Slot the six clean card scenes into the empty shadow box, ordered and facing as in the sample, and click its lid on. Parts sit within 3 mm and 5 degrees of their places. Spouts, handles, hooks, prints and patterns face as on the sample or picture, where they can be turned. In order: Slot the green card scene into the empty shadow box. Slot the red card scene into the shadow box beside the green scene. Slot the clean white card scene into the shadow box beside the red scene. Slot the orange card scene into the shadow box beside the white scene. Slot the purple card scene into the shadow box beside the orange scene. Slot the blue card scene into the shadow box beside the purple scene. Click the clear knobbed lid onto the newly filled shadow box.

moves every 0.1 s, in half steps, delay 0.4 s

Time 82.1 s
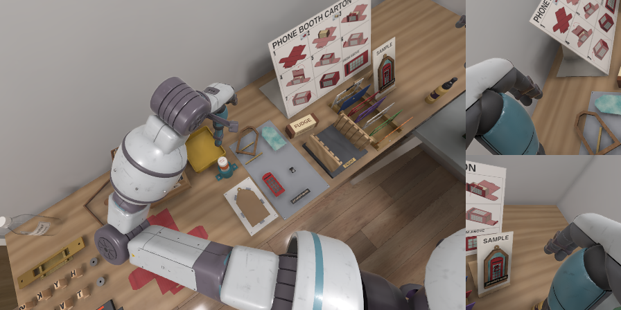C567 R638612366500600500528500596119t521486652i530630654m506630655e711604271 L480637332500600499473499404119t521514652i530370654m506370654e405656252

hold
B500498502
B498494509
B497488517
B496482525
B494476532
B493471539
B493468543
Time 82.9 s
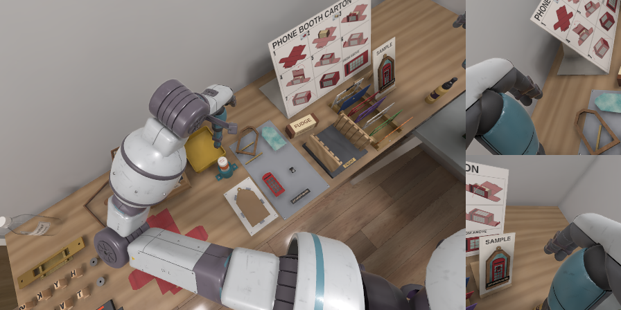C567 R636612367500600499526501597119t521486652i530630654m506630655e711604272 L478637330500600499475499403119t521514652i530370654m506370654e406656250

B493466546
B492465548
B492465549
B493467547
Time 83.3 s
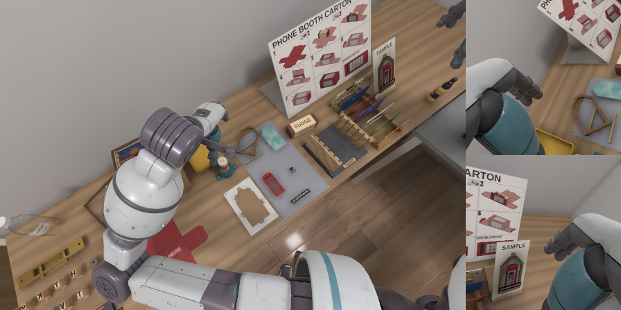C567 R627612368500600499516501599119t521486652i530630654m506630655e711604281 L474637315500600499485499401119t521514652i530370654m506370654e409656230

B493469543
B494472539
B495476534
B496481527
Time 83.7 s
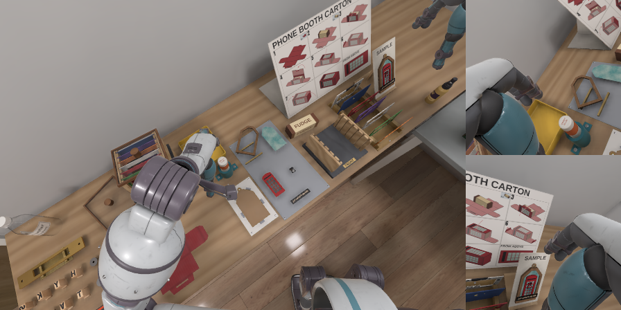C567 R614612369500600499501501600119t521486652i530630654m506630655e710604295 L470636293500600499500499400119t521514652i530370654m506370654e419656200

B496486518
B498492510
hold
hold
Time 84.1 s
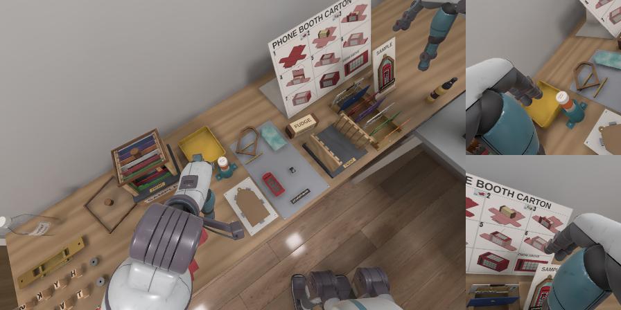C567 R604612368500600500490500599119t521486652i530630654m506630655e707604306 L470636277500600500511500401119t521514652i530370654m506370654e429656177

hold
hold
hold
hold
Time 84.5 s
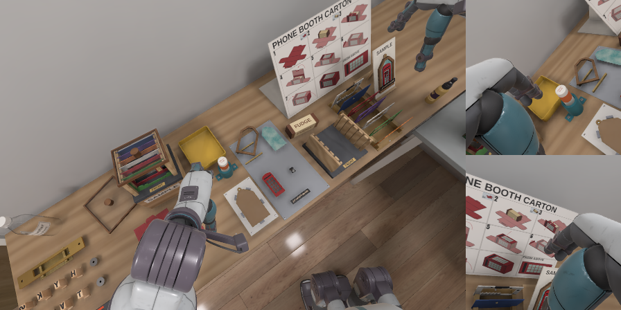C567 R602612368500600500487500599119t521486652i530630654m506630655e706604310 L470636273500600500514500401119t521514652i530370654m506370654e433656170

hold
hold
Rm500499500
Ri498500500m500485501
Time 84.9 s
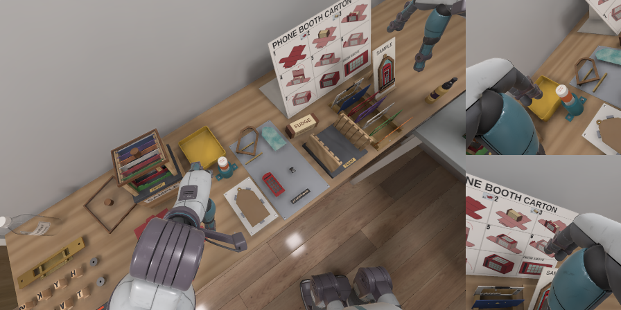C567 R601612368500600500487500599119t521486652i530630654m506630655e706604309 L470636273500600499513499401119t521514652i530370654m506370654e433656170

Ri495500500m500447484
Ri493500499m502430455
Ri494500499m503447446
Rm502478460
hold
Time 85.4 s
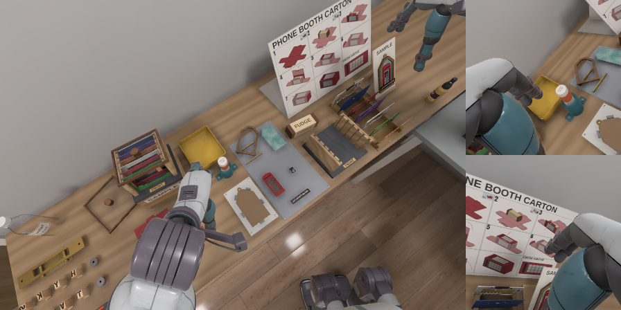C567 R601612368500600500487500599118t521486652i529630654m506620655e706604309 L470637273500600499514499401119t521514652i530370654m506370654e433656170

Rm500498492
Rm500500495
hold
hold
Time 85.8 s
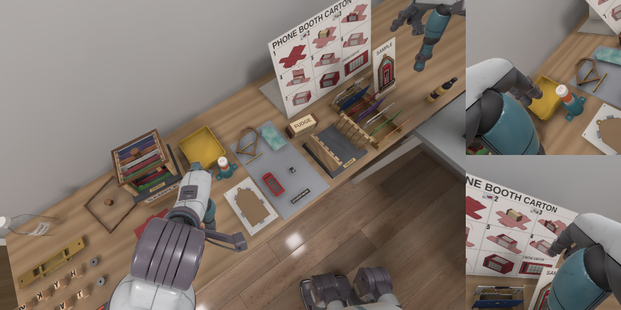C567 R601612368500600500487500599086t521486652i522629653m508555599e706604309 L470637273500600499514499401119t521514652i530370654m506370654e433656170

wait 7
R505514494t500501500i500493502
R512530486502498501500t500504501i500488502
R518542482502496501500t500507501i500486501
R521546481502494501500t500509501i500488500
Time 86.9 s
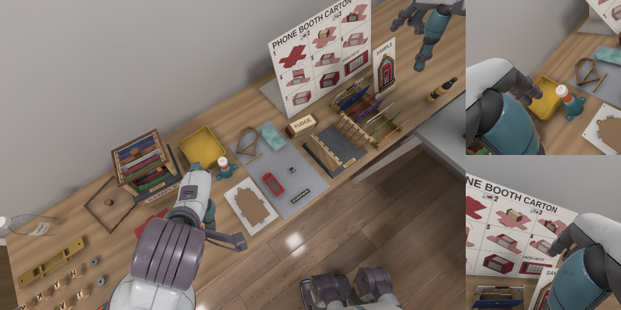C567 R601612368500600500487500599086t521486652i522629653m508555593e706604309 L470637273500600499514499401119t521514652i530370654m506370654e433656170

R521550479503492503500t500511501i500490500
R520550477503492503500t500511500i500490500e546530477
R520550477503492503500t500511500i500490500
R521548479503492503500t500511500i500489500
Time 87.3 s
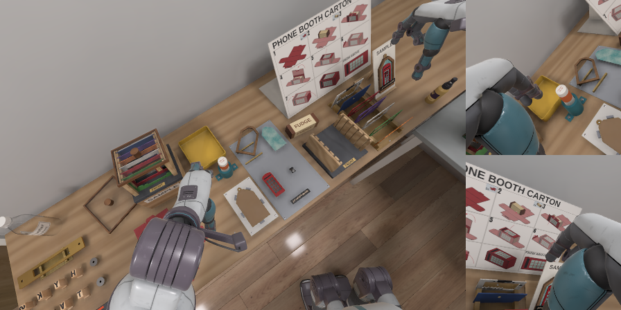C567 R604619365500600501485499599073t522492653i522615654m508555593e710608308 L470637273500600499513499401119t521514652i530370654m506370654e433656170

R521552479502492501500t500511500i500489500
R521550479504492501500t500511500i500489500
R520550477504490501500t500510500i501489500
R520550477503490503500t500510500i501489501e542522467
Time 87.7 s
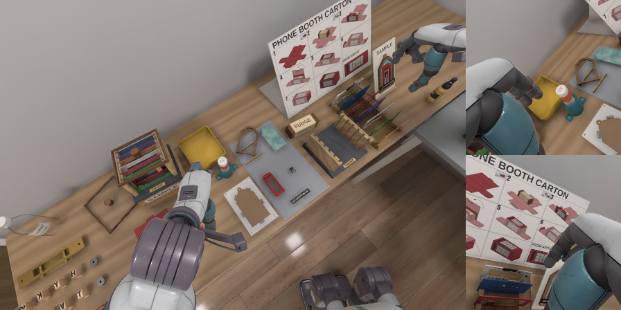C567 R608630360498600504479496598053t522506653i522602654m508555593e719615303 L470637273500600499513499401119t521514652i530370654m506370654e433656170

R521550479503492503500t500510500i501489501
R520550480503492503500t500510500i501489500
R518552482502492501500t500510500
R517554483502494501500t500511500i501493500
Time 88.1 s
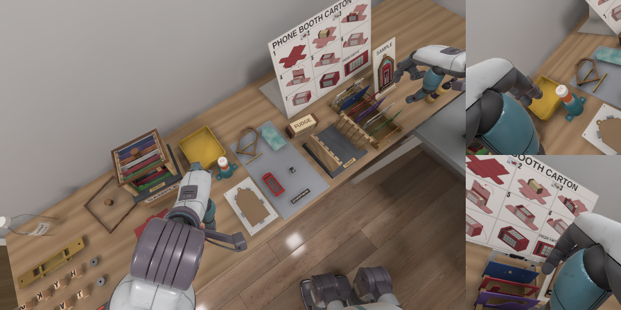C567 R613641355497600507473493596033t522519653i523589655m508555593e728622297 L470637273500600499513499401119t521514652i530370654m506370654e433656170

R512554486503494503500t500511500i500496500
R509554489503494503500t500505500i500499500
R507548492t500508498i501490497m500500498
R504538498t500501500i500499500m501500500e509508489
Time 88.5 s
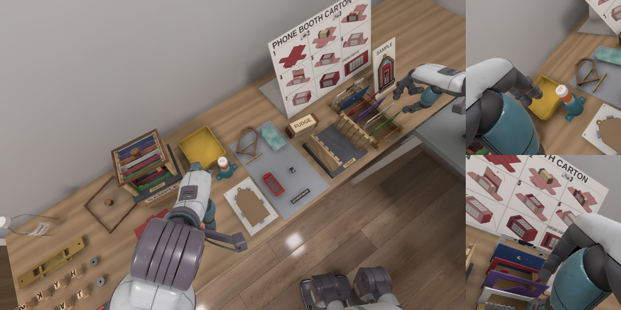C567 R617652351495599509467490594015t522531654i524577655m508555593e736627290 L470637273500600499513499401119t521514652i530370654m506370654e433656170

R500526500t500504500
R498518499t500505499i500497499m500500499
Rt500501500i500502500m499500500
R500502500t499500500
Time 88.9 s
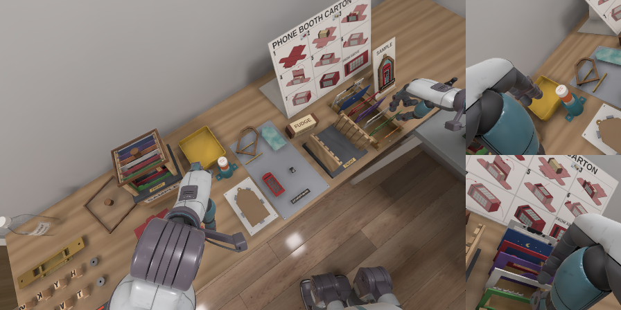C567 R619663349494599510464488593001t522541653i525570654m508555592e741633284 L470636273500600499513499401119t521514652i530370654m506370654e433656170

Rm500500501
hold
R500502500
R503516503
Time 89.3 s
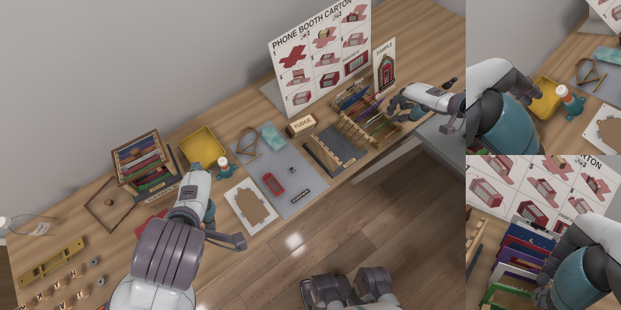C567 R619667349494599510464488593000t522543653i524571654m508555592e741634284 L470637273500600499514499401119t521514652i530370654m506370654e433656170

R506530502
R504534501
R503532500
R500520500
hold
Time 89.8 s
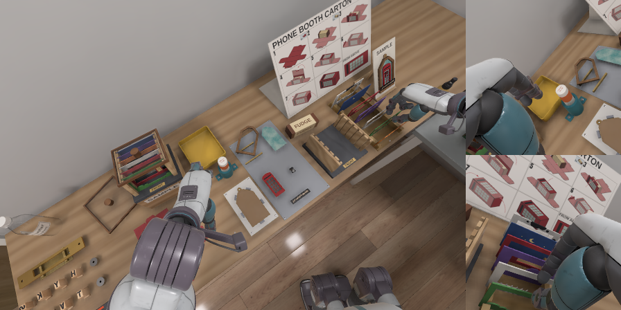C567 R619668349494599510464488593001t521542653i524573655m508555593e741635283 L470637273500600499514499401119t521514652i530370654m506370654e433656170

hold
hold
Rt500503500i500498500
Rt500505500i500496500
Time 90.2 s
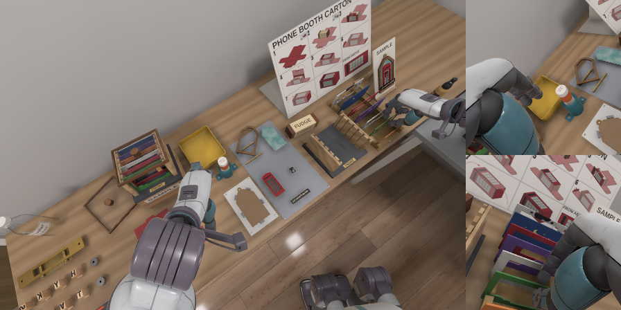C567 R619674349494599510464488593001t521542653i524573655m508555593e742637282 L470637273500600499513499401119t521514652i530370654m506370654e433656170

hold
Rt500504500i500496500
Rt500504500i500496500
Rt500504500i500496500
R500492500t500501499i500498499
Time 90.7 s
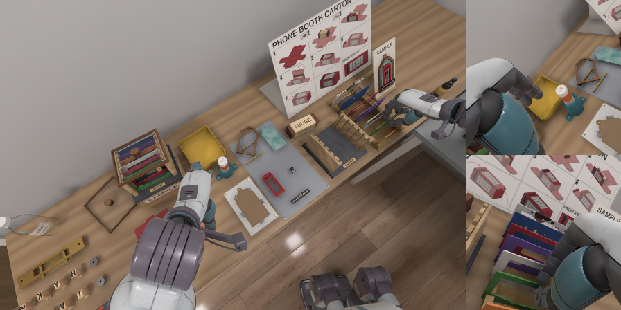C567 R619674349494599510464488593000t521546653i524571655m508555593e742637282 L470637273500600499514499401119t521514652i530370654m506370654e433656170

R500476500t501505498i501494498m500500498
R500454500t502510496i502490496m500499496
R500430500t502511496i502490496e494466510
R498410499i502490496m500500496e491456513
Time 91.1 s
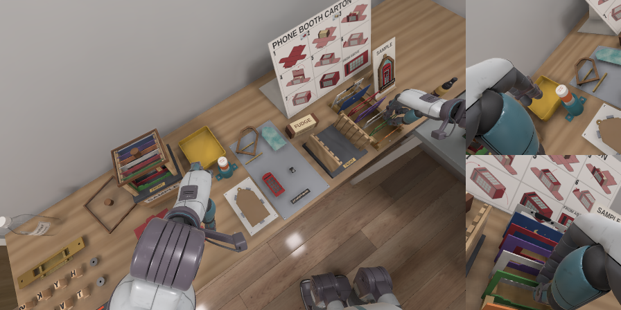C567 R619674349494599510464488593000t521549654i524568656m508555593e742637282 L470637273500600499514499401119t521514652i530370654m506370654e433656170

R497398497t501510497m500500496e490456515
R480412483m500500496e479462524
R452442461m500500496
R429470441
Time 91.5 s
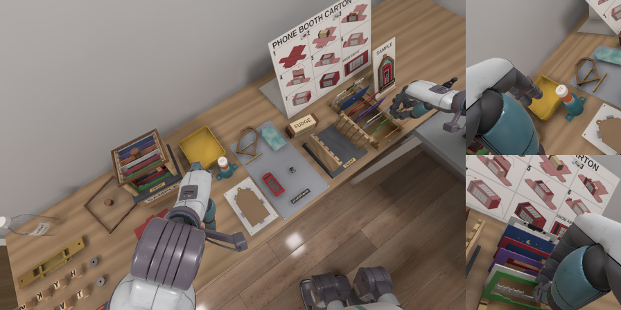C567 R619662349494599510464488593000t522550652i525567654m508554589e742633283 L470637273500600499514499401119t521514652i530370654m506370654e433656170

R420490434m500500496
R418498432e430486556
R418500432m500500497e425484557
R423500436m500501498e419488554
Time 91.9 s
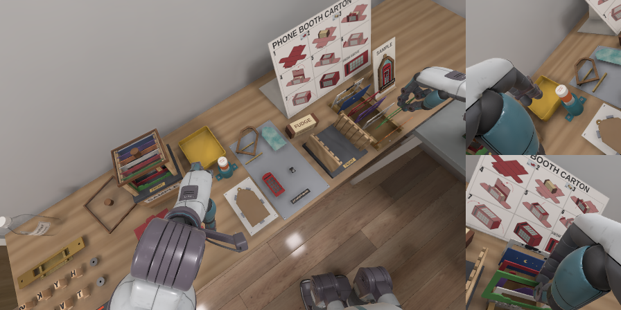C567 R612646343493599510465488593000t521550653i525567654m508554584e737625289 L470636273500600499514499401119t521514652i530370654m506370654e433656170

R429504441e421490548
R445508453e437492536
R467516471e463502521
R485520487e482506508
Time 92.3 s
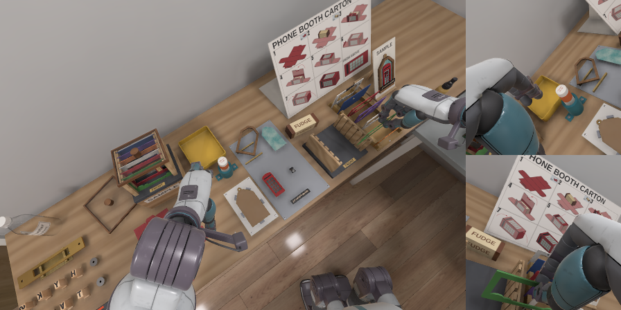C567 R594645329493599511465488593000t521550653i525567654m508554580e722623302 L470637273500600499514499401119t521514652i530370654m506370654e433656170

R495522496
R500516500
hold
hold
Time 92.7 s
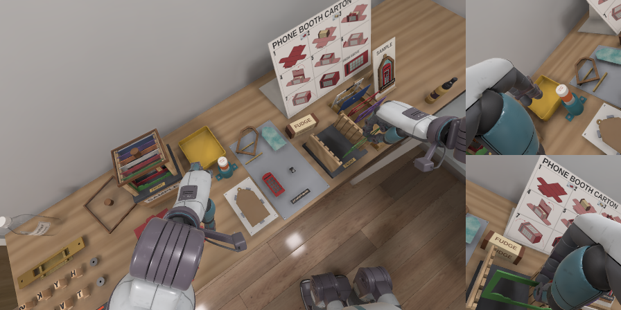C567 R583647320494599511465488593000t521550653i525567654m508555579e709621310 L469637273500600499514499401119t521514652i530370654m506370654e433656170

hold
R498504499
R498506499500502500500
R498512499
R498520499
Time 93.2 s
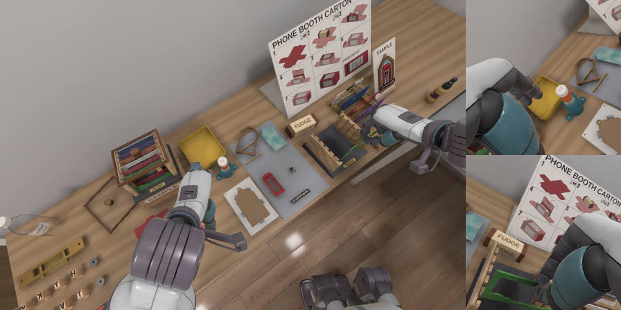C567 R583650320493599510464488593000t521550653i525567654m508555579e708623310 L470637273500600499513499401119t521514652i530370654m506370654e433656170

R501534498
R501548498
R500562500
R500568500502500501500e507536492
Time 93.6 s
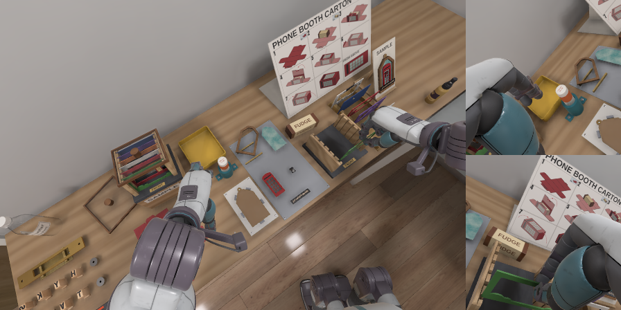C567 R583652320494599510465488593000t521550653i525567654m508555579e708624310 L470637273500600499514499401119t521514652i530370654m506370654e433656170

R500558500
R501540498
R501522498
hold
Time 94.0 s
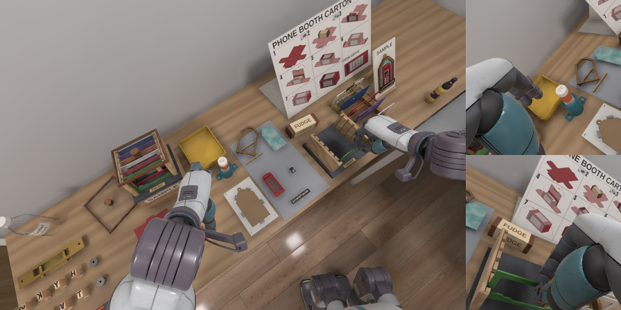C567 R583663320494599510465488593000t521550653i525567654m508555579e708631310 L470637273500600499514499401119t521514652i530370654m506370654e433656170

hold
hold
Rt501505498i500495498
R500502500t499500500i500499500
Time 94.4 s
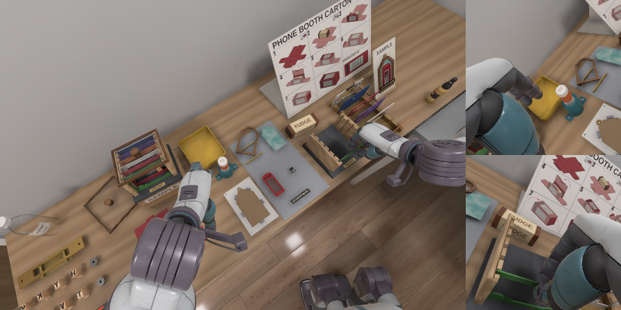C567 R583671320493599511465487593000t521550653i525567654m508555579e710636308 L470637273500600499513499401119t521514652i530370654m506370654e433656170

Rt500499500i500501500
hold
Rt500499500i500501500
Ri500501500
Rt501497500i500503500
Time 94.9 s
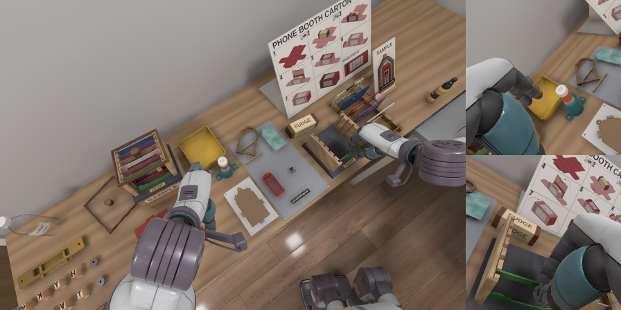C567 R583671320493599511465487593000t521549653i525568655m508555579e710636308 L470637273500600499514499401119t521514652i530370654m506370654e433656170

R500496500
R500480500m500500502
R502464504498496499500t500498500i499501500
R507458519494472495500i499501500m500499508e537468484
R513458537488446492500i499501500m500499505e561470468
R516470548482432490500t500499500i500501500e553476469
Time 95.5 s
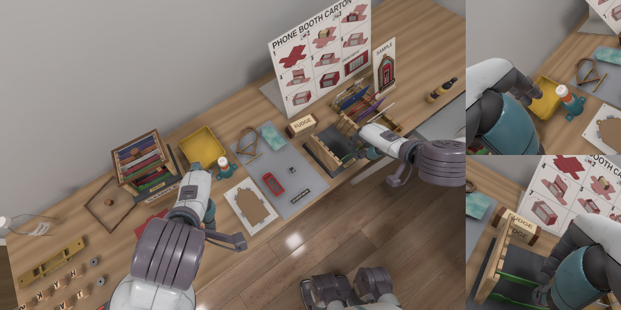C567 R583671320493599511465487593000t522546653i525571655m508555579e710636308 L470637273500600499514499401119t521514652i530370654m506370654e433656170

R514486551479428485500m500499505e530468484
R511496552480428480500e495472503
R509498548484428478500m500499504e476486516
R510500540490426484500m500501503e467502519
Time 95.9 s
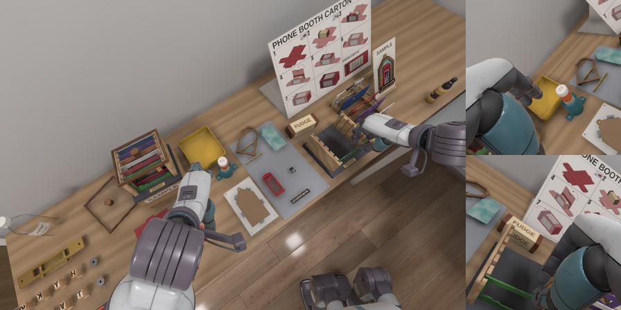C567 R584663323496600505447493584000t522544653i524572655m508554586e716630305 L469637273500600499513499401119t521514652i530370654m506370654e433656170

R511498539497426492500e473510516
R514500536500428497500e474514515
R514500536501428498500e466514518
R512500535501426498500e459516520
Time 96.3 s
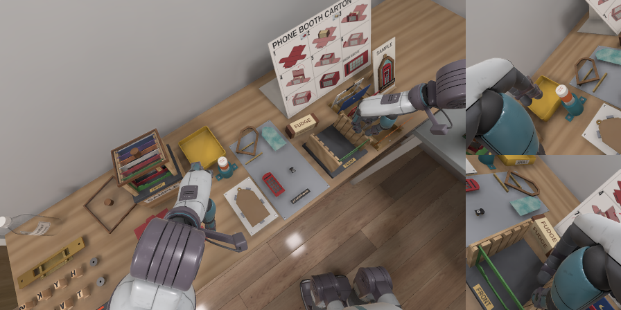C567 R588661333511599492411513544000t521543653i524573655m508553591e716625305 L470637273500600499514499401119t521514652i530370654m506370654e433656170

R512502535498426499500e456512520
R512500535500426497500e452500522
R515502534501426498500e452486522
R515500534501428498500e450484521
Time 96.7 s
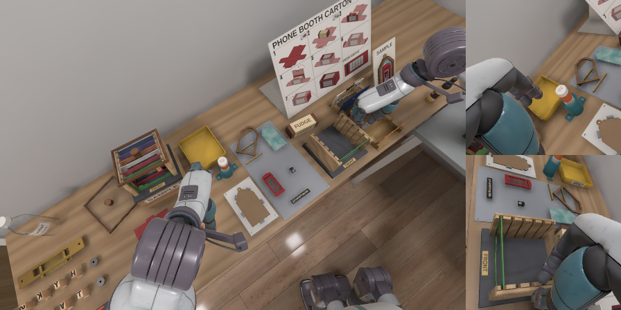C567 R592661341517599499402517490000t522543653i524573655m508554593e710628309 L470636273500600499513499401119t521514652i530370654m506370654e433656170

R514498536501428498500e445490521
R516500537496426499500e443488520
R517502541489426501500e445456518
R516502546482428503500e436426519
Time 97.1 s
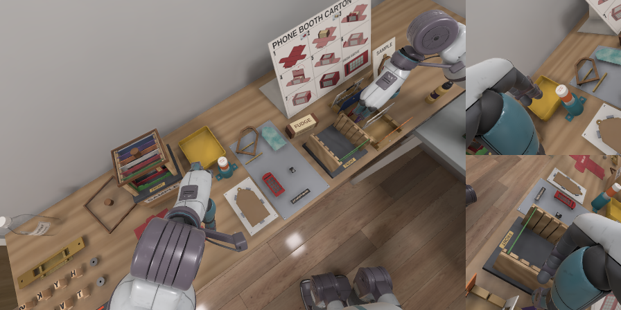C567 R595661349514599508422516439000t522543653i524573655m508554593e700629314 L470637273500600499514499401119t521514652i530370654m506370654e433656170

R516500548475430502500e423418516
R514504541477442499500e423416510
R509506532485456495500e426404503
R509508526490464494500e423394494 Le500500497
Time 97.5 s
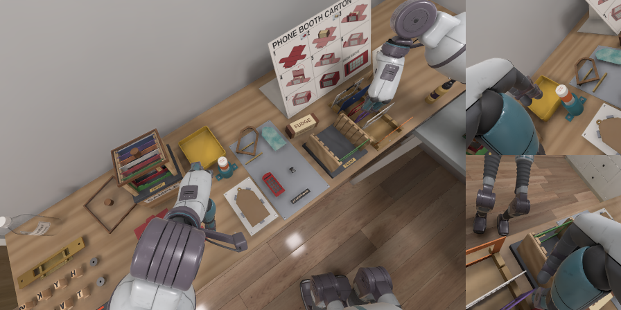C567 R598661357506599510466511407000t522543653i524573655m508554593e689624318 L470637273500600499514499401119t521514652i530370654m506370654e433656170

R512506526491466495500e411394490
R512514526495468496500e422420486
R509524521498470496500e437460493
R505530512500480497500e464490498
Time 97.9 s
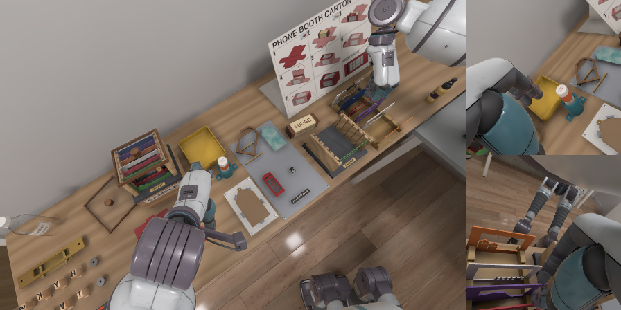C567 R601662365502600494509494401000t522543653i524573655m508554593e674606321 L470637273500600499514499401119t521514652i530370654m506370654e433656170

R503522505501492498500e492504501
R503512503e502512504
Re502506501
hold
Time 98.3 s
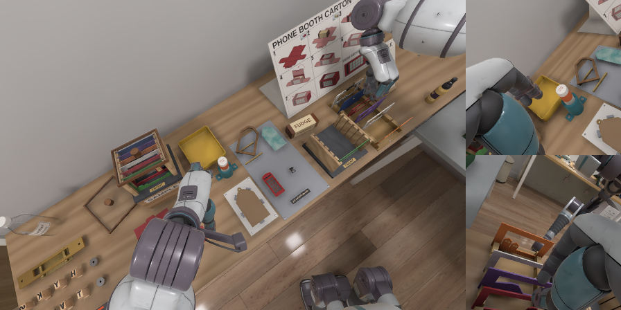C567 R603665369506599489532488406000t522543653i524573655m508554593e657590319 L469637273500600499514499401119t521514652i530370654m506370654e433655170

R498500499
hold
R500508497
R500520497
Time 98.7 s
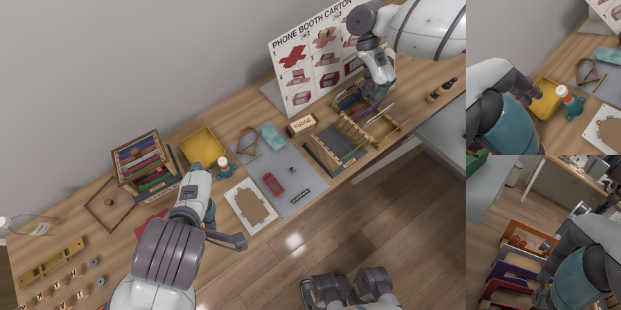C567 R604668371506599490536488407000t522543653i524573655m508554593e656592320 L470636273500600499513499401119t521514652i530370654m506370654e433656170

R500528497500498500500
R498528499
R500518500
R500506500
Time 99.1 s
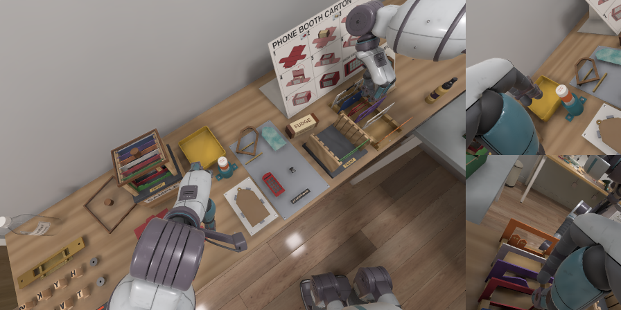C567 R603669370507599490536488407000t522543653i524573655m508554593e656592320 L470636273500600499514499401119t521514652i530370654m506370654e433656170

hold
hold
Rt500499500
Rt500503500i500497500
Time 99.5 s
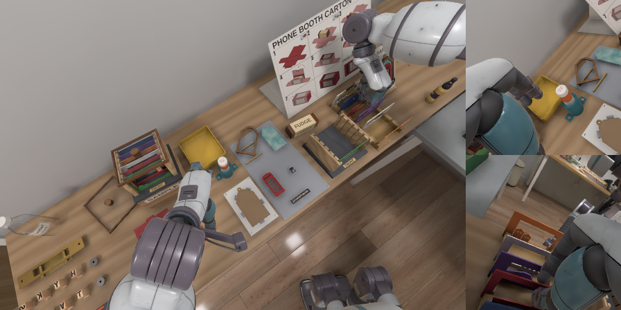C567 R603674370507599490536488408000t522543653i524573655m508554593e657595320 L470637273500600499514499401119t521514652i530370654m506370654e433656170

Ri500496500
Rt500504500
Rt500503500i501496500
Rt500503500i501496500
Rt500503500i501496500
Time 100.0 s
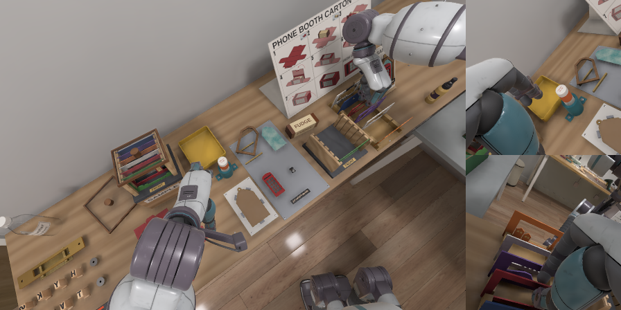C567 R603674370507599490536488408000t522544653i524571655m508554593e657595320 L470637273500600499514499401119t521514652i530370654m506370654e433656170

R500488500t500501500i500499500
R500470500t500505498i500495498m500500498e500480494
R504442493509500502500t501509497i501491496m500499496e519452487
R507416482518500507500t501510496i502490496e548424475
